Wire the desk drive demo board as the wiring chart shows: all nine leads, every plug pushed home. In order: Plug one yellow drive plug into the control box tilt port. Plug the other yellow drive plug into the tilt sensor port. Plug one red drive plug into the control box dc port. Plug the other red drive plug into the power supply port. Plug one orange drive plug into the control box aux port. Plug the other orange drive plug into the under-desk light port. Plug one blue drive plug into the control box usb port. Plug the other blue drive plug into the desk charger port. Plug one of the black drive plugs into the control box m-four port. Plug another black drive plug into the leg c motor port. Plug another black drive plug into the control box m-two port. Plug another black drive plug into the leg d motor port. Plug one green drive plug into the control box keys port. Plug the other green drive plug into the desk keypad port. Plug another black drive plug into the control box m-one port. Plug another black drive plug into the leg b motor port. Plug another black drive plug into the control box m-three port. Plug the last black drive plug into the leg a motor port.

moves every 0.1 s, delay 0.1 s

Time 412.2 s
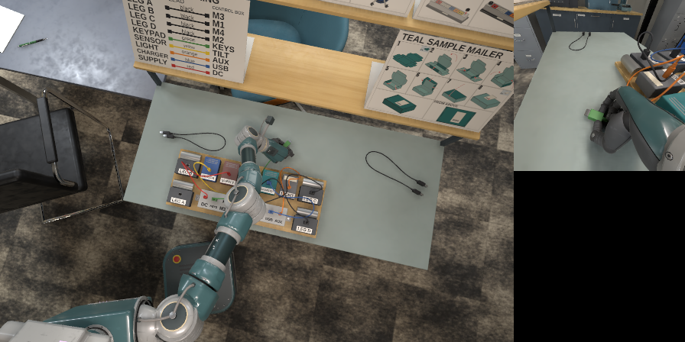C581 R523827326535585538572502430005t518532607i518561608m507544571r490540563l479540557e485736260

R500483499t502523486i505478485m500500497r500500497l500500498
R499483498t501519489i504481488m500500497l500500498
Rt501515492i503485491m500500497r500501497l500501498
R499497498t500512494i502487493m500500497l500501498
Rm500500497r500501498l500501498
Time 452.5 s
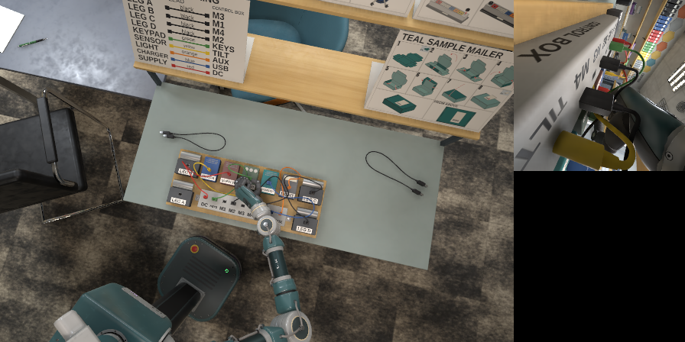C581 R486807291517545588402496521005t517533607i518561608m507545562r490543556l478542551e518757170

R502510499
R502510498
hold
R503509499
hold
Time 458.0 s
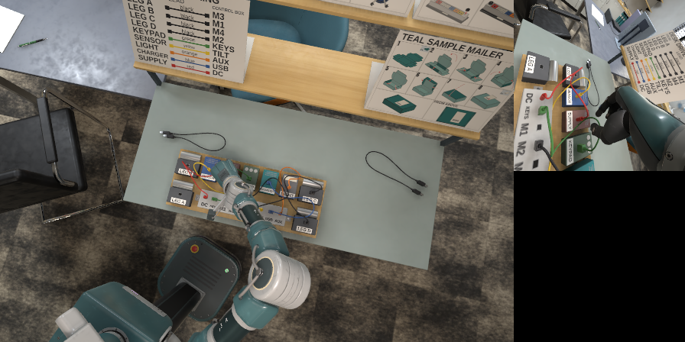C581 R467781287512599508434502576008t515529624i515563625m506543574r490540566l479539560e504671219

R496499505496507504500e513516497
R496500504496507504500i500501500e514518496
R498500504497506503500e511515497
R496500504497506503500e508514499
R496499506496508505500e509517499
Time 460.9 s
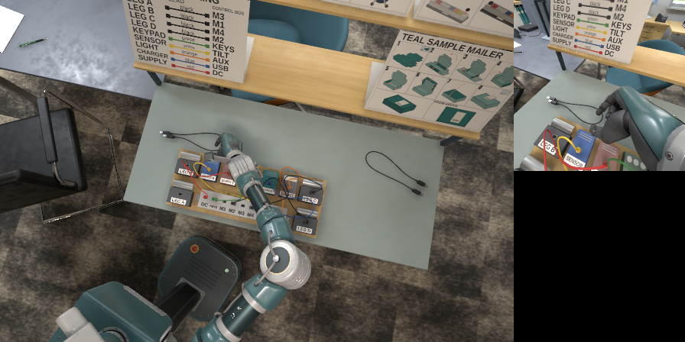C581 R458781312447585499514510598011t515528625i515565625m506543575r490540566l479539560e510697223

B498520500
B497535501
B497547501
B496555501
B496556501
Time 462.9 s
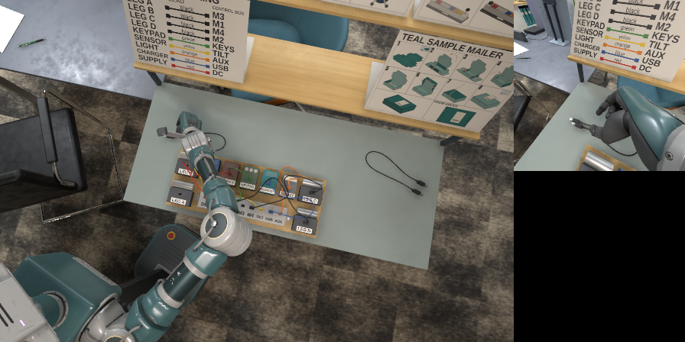C581 R423781330447585499514510598011t515528625i515565625m506543575r490540566l479539560e475697242

R498538500
R499552500e498551501
R500552500e497554498
R500547498e495548497
R499536499e493537498
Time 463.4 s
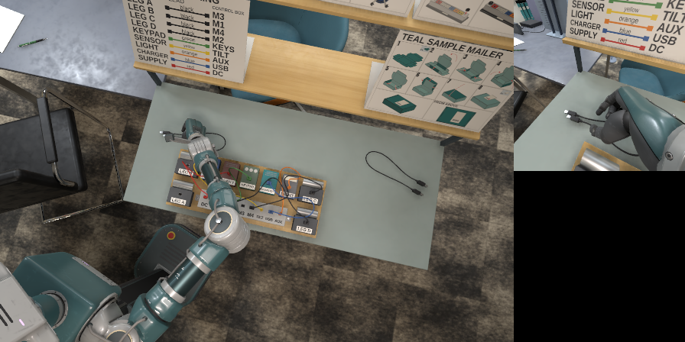C581 R423802330447585498514511598011t515528625i515565625m506543575r490540566l479539560e474714242

R498521499e494521500
Re497508500
hold
hold
hold
hold
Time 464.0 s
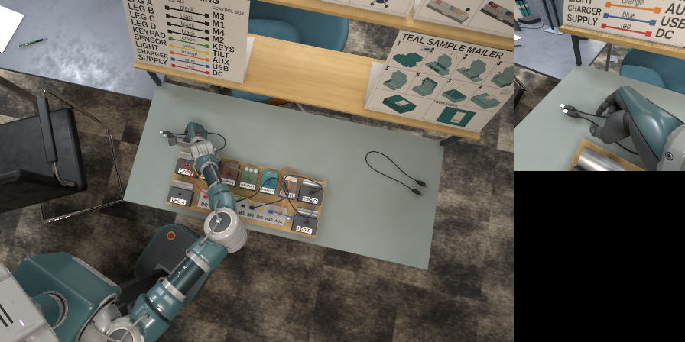C581 R423810330447585498514510599011t515528625i515565625m506543575r490540566l479539560e472724242

R499499500
hold
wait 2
R495512499500503499500e495510501
R492525498500505499500e491519501
R492528498500504499500e490525499
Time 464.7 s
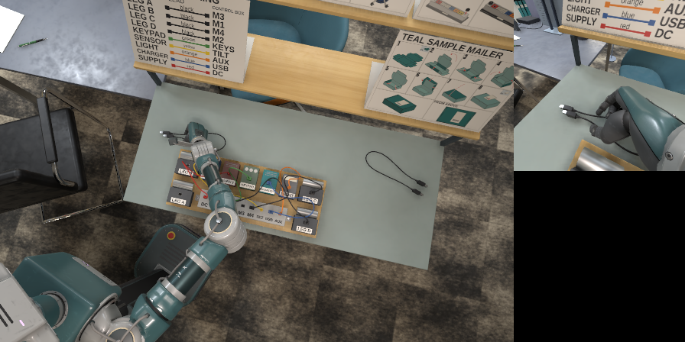C581 R423811330447585499515510598011t515528625i515565625m506543575r490540566l479539560e472725242

R497521499
R499514499500501500500
R498509499
R490504501502501502500e495511498
R483501502505500503500e496515495
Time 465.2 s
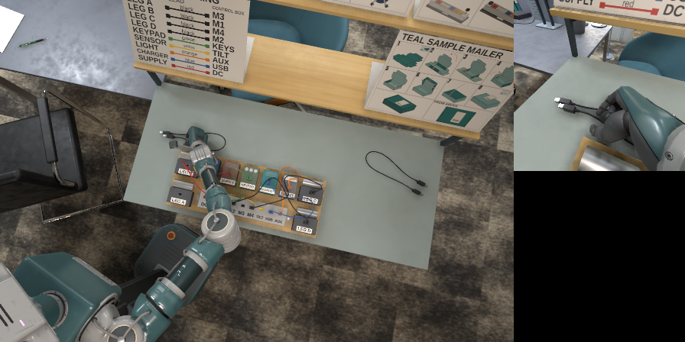C581 R422822330447585501519511598011t515528625i515565625m506543575r490540566l479539560e468734241

R479501503507501505500e495522493
R480501503508501507500e494526490
R481502503508501508500e492527489
R482501503508501507500e491526489
R482501502506500505500
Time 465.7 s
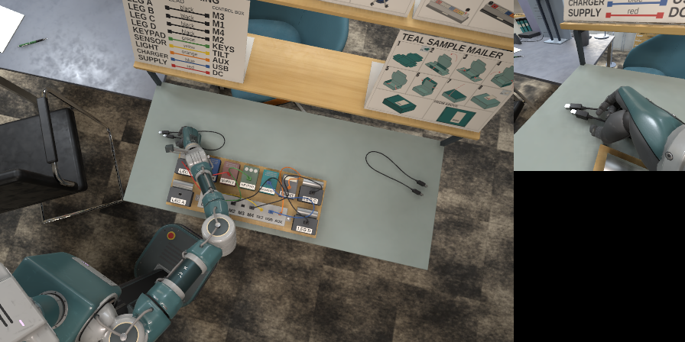C581 R413822333439579511519501598011t515528625i515565625m506543575r490540566l479539560e465745238

R484501501504500504500
R489501500
R494501499501500501500
Rt499499499
hold
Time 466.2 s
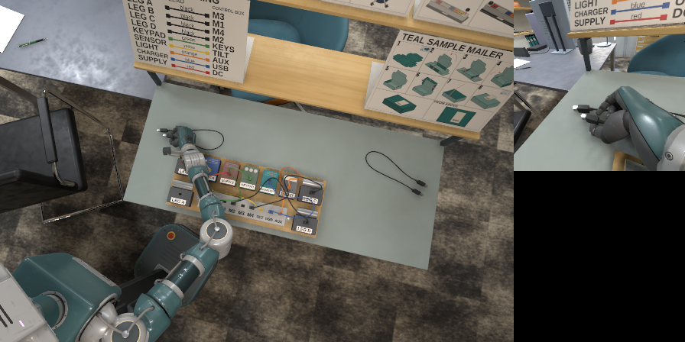C581 R408822334435574516520496598010t516529625i515565625m506543575r490540566l479539560e462751235

R498500499t498499500
hold
hold
Rt498499500
R497500498t498501500i500498500
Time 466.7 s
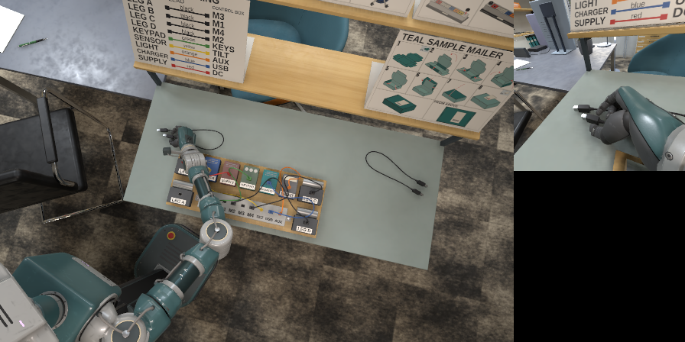C581 R407823334434574516520496598010t516529624i515565625m506543575r490540566l479539560e462752235

R494499497500502500500t499504500i500496500e497513491
R496499497500505500500i500496500e494525481
R499500498501507500500t500504500i500496500e491528479
R500499499501506500500t500504500i501496500
R500499499i501496500
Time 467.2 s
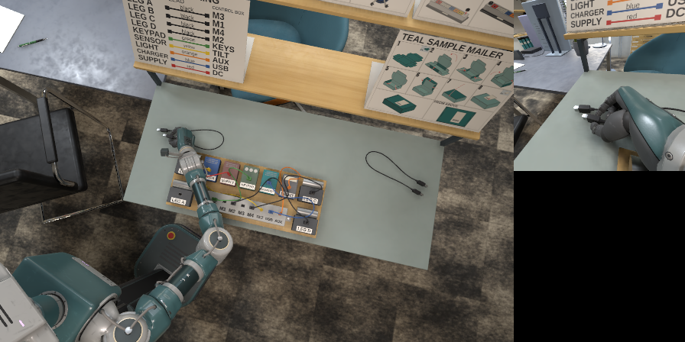C581 R407822334435573520525496597004t515533624i516560625m506543575r490540566l479539560e460759229

Rt500501500i500498500
Rt502518493i503482492m500500498r500500498l500500499
Rt504533484i506468482m500500497r500500497l501500497
Rt506541476i509461474m500500497r500500497
R498498499i508462475m500500497r500500497l501501497
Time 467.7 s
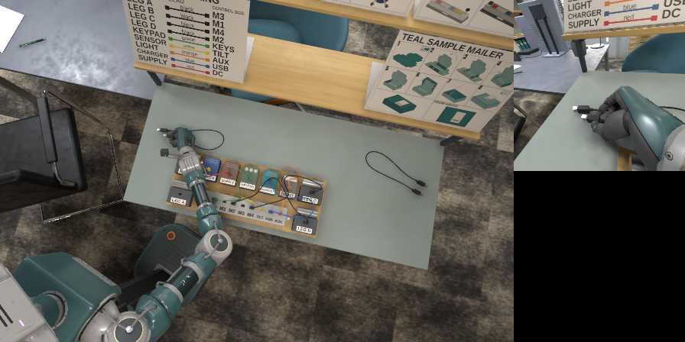C581 R407822334436573522528495596000t515536624i517557625m506543572r490540564l479539558e459762227

R498496499m500500497r500500497
R498491499i509461475m500500497r500500497l500500498
R498485499m500500497r500500497l500500498
R498483500
R498489500t506538478i509460474m500500497r500501497l500501498
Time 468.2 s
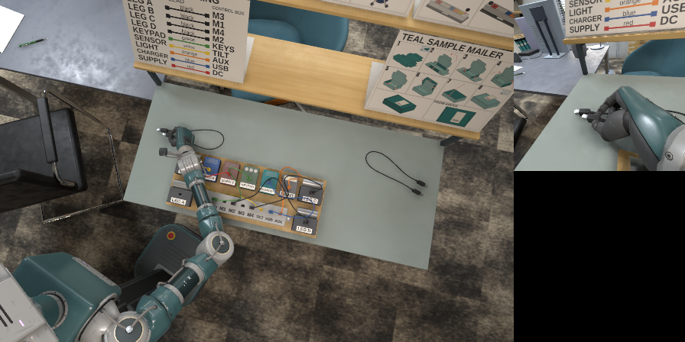C581 R407818334436573522528495596000t515538623i516558625m506544568r490540560l479540554e460762226

hold
Rm500500497l500501498
hold
Rm500501497r500501499l500501499
R499499499i509461475l500501499
R499487499t505534482i508464479r499501499
R499469499t505531484i507467481r499501499
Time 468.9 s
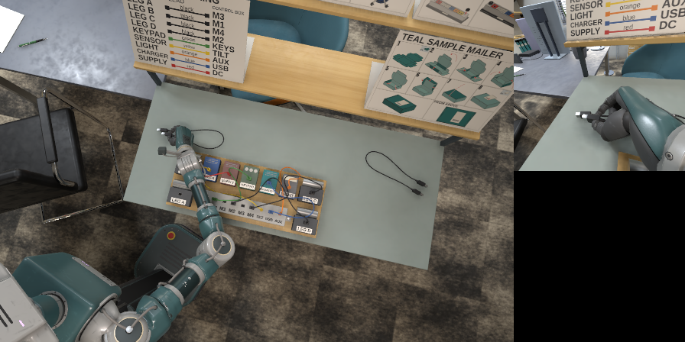C581 R407816334436573522528495596000t515537623i516558625m506545563r490542557l478542551e461762226

R502454500t504529486i506469483
R506447501t504528486i506470484
R510445502t504528487i506471485r500501500
R513445502500500500500t504527487e521475504
R516446502t504527488i505472486e522472504
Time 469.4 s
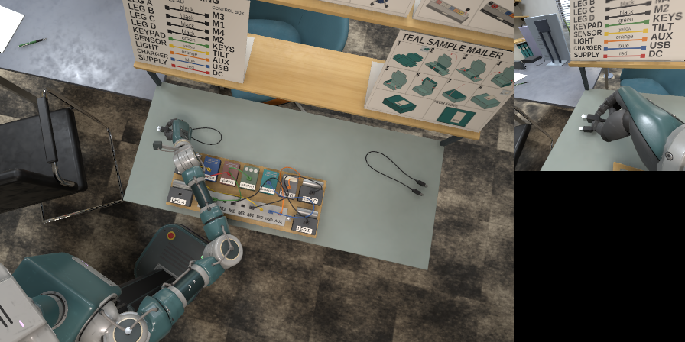C581 R410794334436573522528495596000t515537623i516558625m506545563r490543556l478542551e468756225

R518446502t504526488e520471504
R519447502e517472504
R519447503e516472504
R518448503e514472505
R519447503
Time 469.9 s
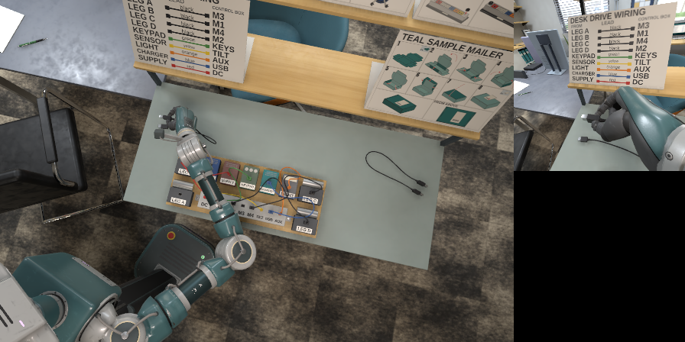C581 R420766336436573523528495596000t515537623i517557625m506545563r490543556l478542551e478742226

R519446502
R519447502
R519447503
R519447503
R518447503e504469506
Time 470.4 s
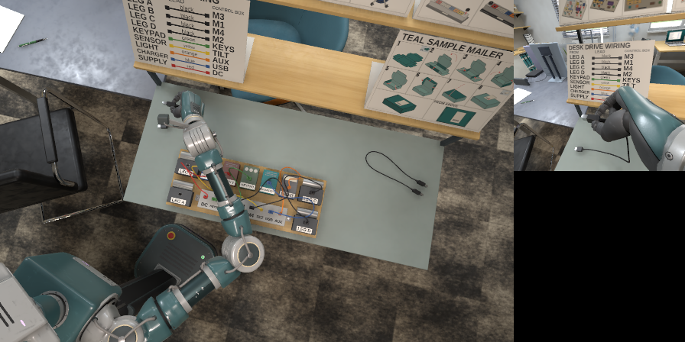C581 R431738337436573523528495596000t515537623i517557625m506545563r490543556l478542551e483728228

R517447502
R515445502t504525489
R511446501i505473486
R507444501
R505444501
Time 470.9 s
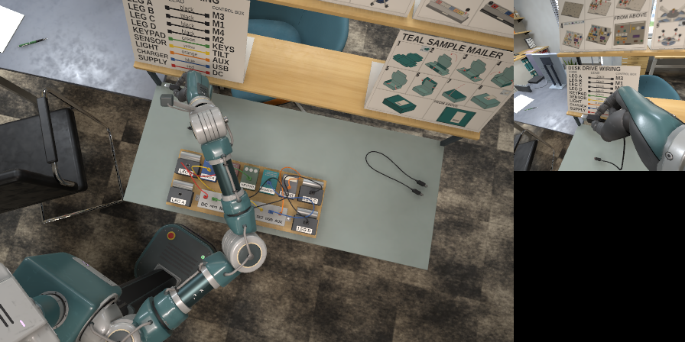C581 R440710339436573523528495596000t516537623i516557625m506545563r490543556l478542551e484712232

R501443500
R499443499e489461511
R498443499
R498443499
R497445500
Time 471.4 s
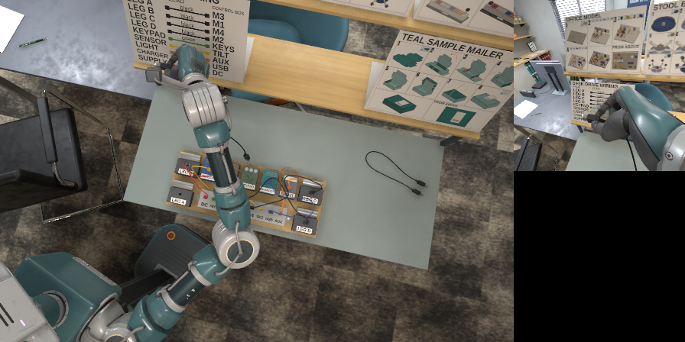C581 R442681339436573523528495596000t516536623i516557625m506545563r490543556l478542551e479694237

R497446500
R497453499
R497461499
R498475499
hold
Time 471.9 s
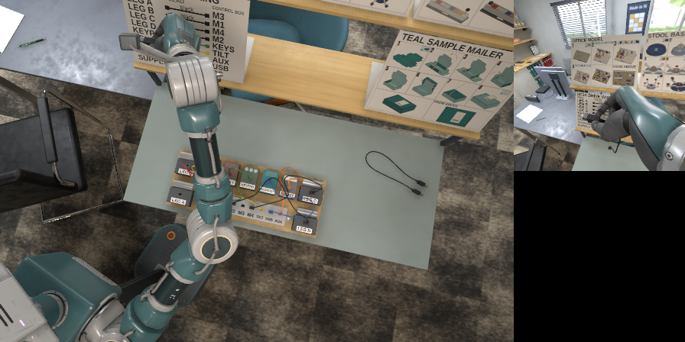C581 R442655339436573522528495596000t516536623i516557625m506545563r490543556l478542551e468675241

hold
hold
hold
hold
hold
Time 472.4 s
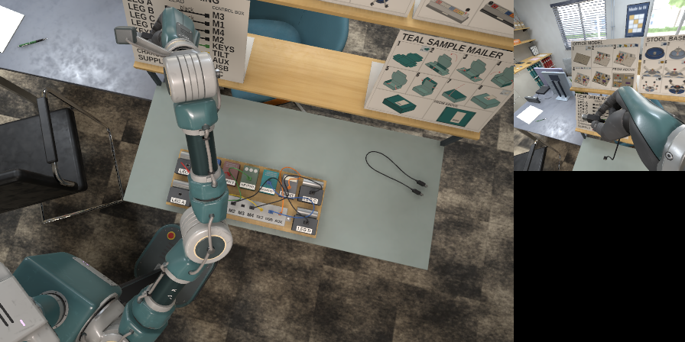C581 R442653339436573523528495596000t516536623i516557625m506545563r490543556l478542551e466673241

R497500499
hold
hold
hold
hold
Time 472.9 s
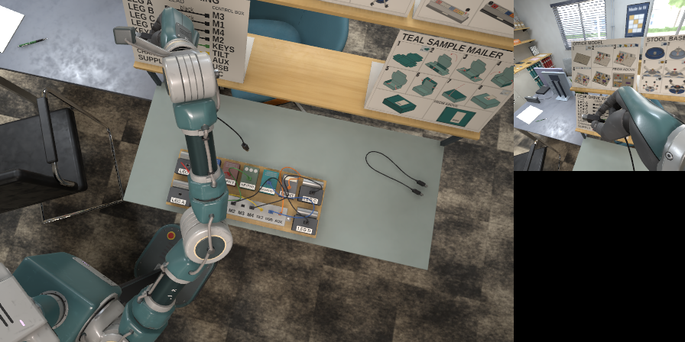C581 R442653339436573523528495596000t516536623i516557625m506545563r490543556l478542551e467673241

hold
hold
hold
hold
hold
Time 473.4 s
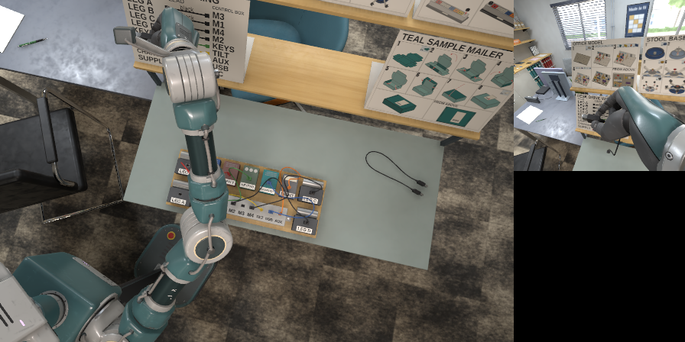C581 R442653339436573523528495596000t516536623i516557625m506545563r490543556l478542551e467673241

hold
hold
hold
hold
hold
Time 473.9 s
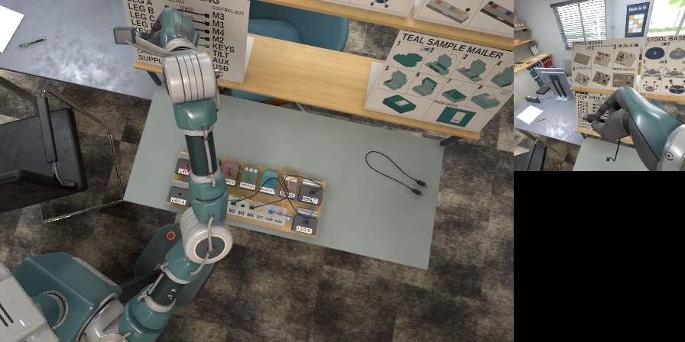C581 R442653339436573523528495596000t516536623i516557625m506545563r490543556l478542551e467673241

hold
hold
hold
hold
hold
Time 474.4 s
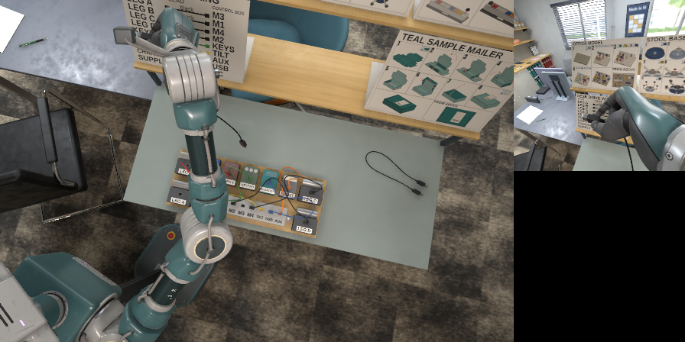C581 R442653339436573523528495596000t516536623i516557625m506545563r490543556l478542551e467673241

hold
hold
hold
hold
hold
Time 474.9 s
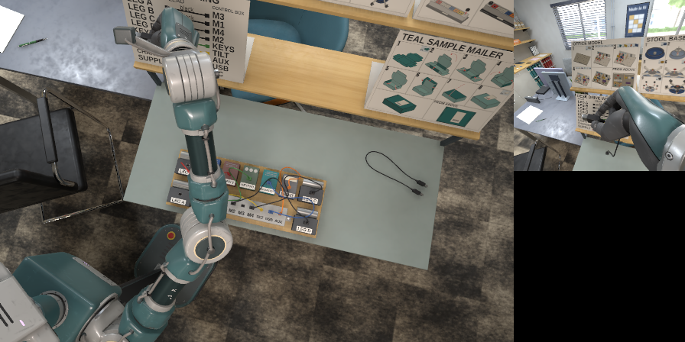C581 R442653339436573523528495596000t516536623i516557625m506545563r490543556l478542551e467673241

hold
hold
hold
hold
hold
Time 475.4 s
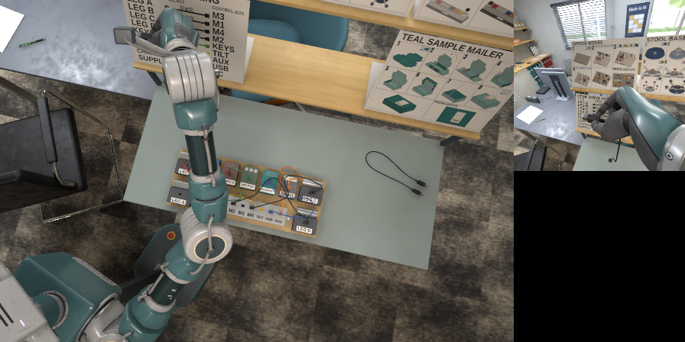C581 R442653339436573523528495596000t516536623i516557625m506545563r490543556l478542551e467673241

hold
hold
hold
hold
hold
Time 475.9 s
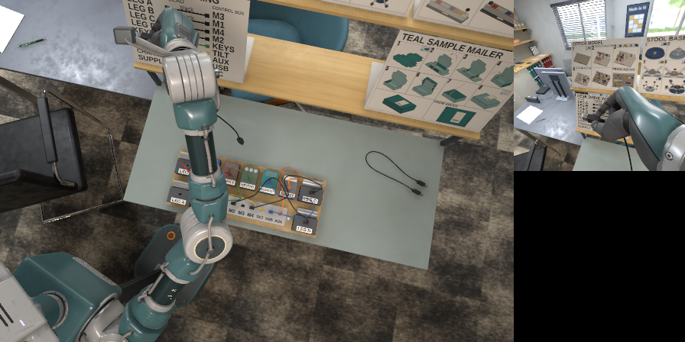C581 R442653339436573523528495596000t516536623i516557625m506545563r490543556l478542551e467673241

hold
hold
hold
hold
hold
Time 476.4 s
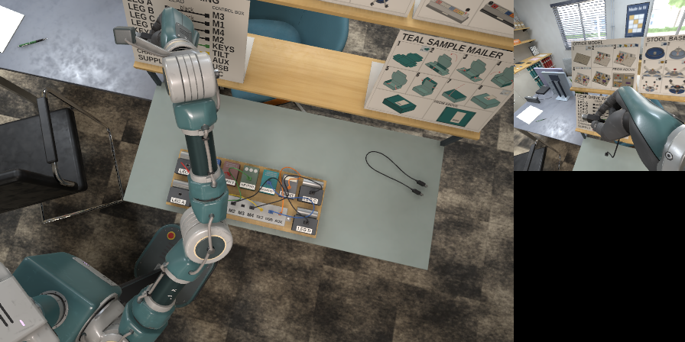C581 R442653339436573523528495596000t516536623i516557625m506545563r490543556l478542551e467673241

hold
hold
hold
hold
hold
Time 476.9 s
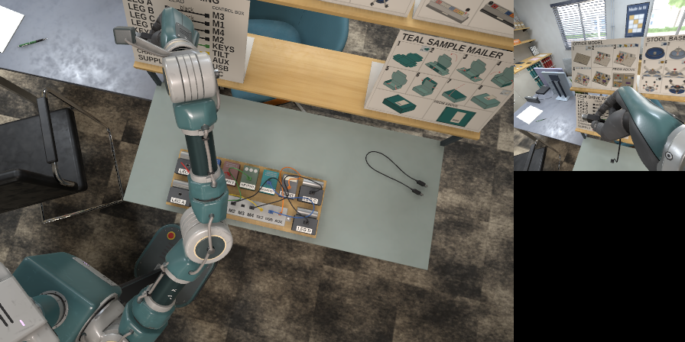C581 R442653339436573523528495596000t516536623i516557625m506545563r490543556l478542551e467673241

Rt505526489i505473487
hold
hold
hold
hold
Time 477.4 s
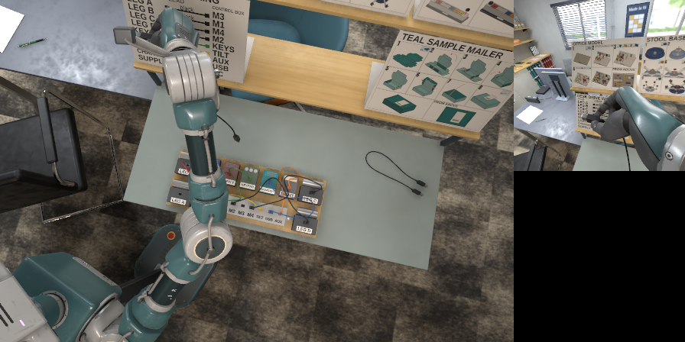C581 R442653339436573523528495596000t516536624i517557625m506545563r490543556l478542551e467673241

hold
R518502501499505500500
R539504503499510500500
R554506504499515500500
R558507505500519500500e509497491
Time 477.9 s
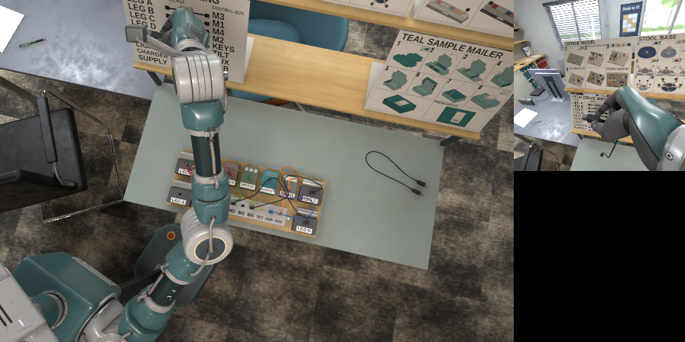C581 R447653340437573525533496594000t516536624i517557625m506545563r490543556l478542551e468673240

R558508505500523500500
R557510504499525500500
R554517504499527501500
R550525504499527501500
R544537504500527500500
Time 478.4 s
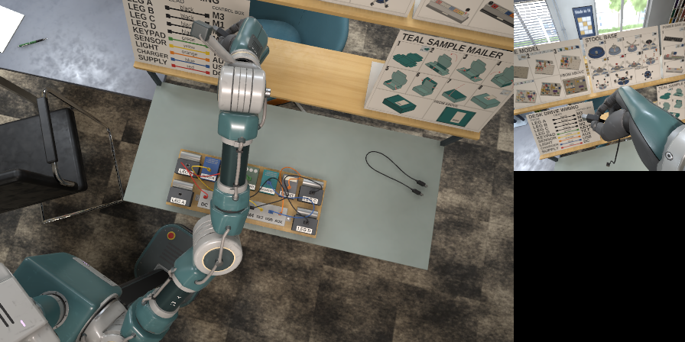C581 R482659343452573548569498572000t516536624i517557625m506545563r490543556l478542551e473673236

R536546503500526500500
R526554503500524501500e518525491
R517557504500521501500e513524495
R509560505500517500500e510526497
R503560506500513500500
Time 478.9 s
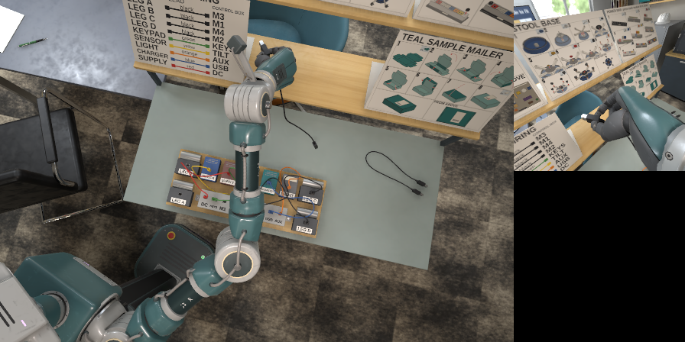C581 R501684346476573564593500536000t516536624i517557625m506545563r490543556l478542551e483685231

R501559506500507500500
R499557503499502500500
R493551489497499499500e511525489
R486545474494496498500e517520476
R481539462489492496500e518514472
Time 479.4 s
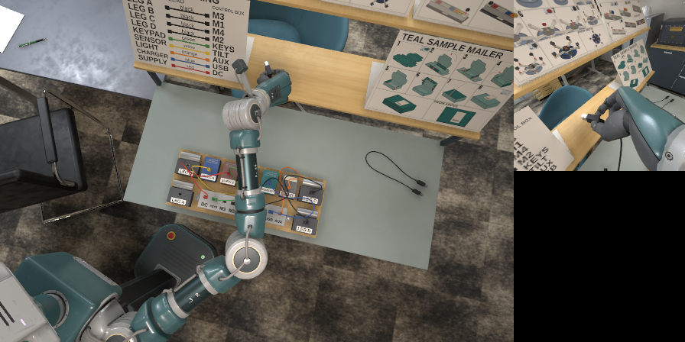C581 R502714347484574565597499525000t516536624i517557625m506545563r490543556l478542551e487700228

R478536456484488495500e516507472
R475532454481485492500e514502473
R473529453479483490500e511499476
R472527452477482487500e508495481
R471528451476480485500e506497485
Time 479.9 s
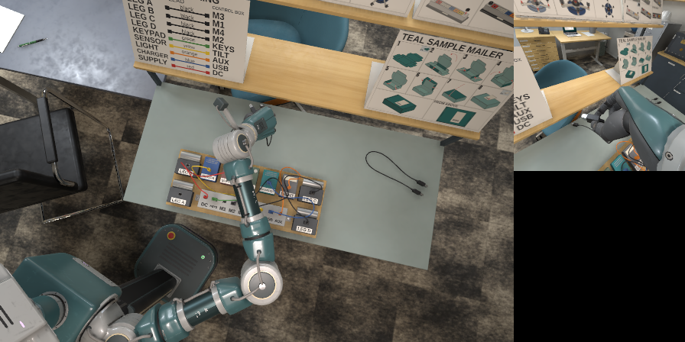C581 R491734324482590540589498545000t516536624i517557625m506545563r490543556l478542551e496703213

R471526452477479483500e505494486
R471527452478479481500
R471527451480480479500
R470527451481480478500
R470529450483480476500e501498498
